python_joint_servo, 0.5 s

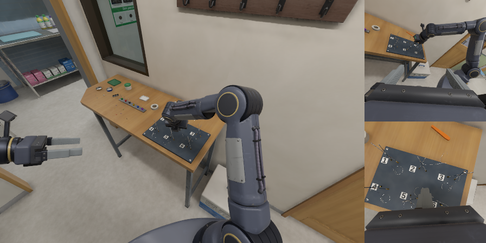R joints -11 47 5 86 -59 49 78, 603 -152 950, 36 -24 -90, -46 -89 5, 0. L joints 26 5 0 100 43 85 96, 405 230 1181, 20 -87 -45, -80 -41 44, 110. Torso joints 541. Camera 53 -20 1558, 69 -19 -70, -26 -97 0
right.servo_j([-0.190, 0.812, 0.088, 1.502, -1.031, 0.862, 1.364])
right.gripper.move(0.000)
left.servo_j([0.448, 0.086, 0.000, 1.749, 0.758, 1.486, 1.676])
left.gripper.move(0.110)
torso.move(0.541)

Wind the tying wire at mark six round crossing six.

right.servo_j([-0.382, 0.743, 0.096, 1.759, -1.033, 0.973, 1.630])
left.servo_j([0.449, 0.087, -0.001, 1.749, 0.758, 1.486, 1.675])
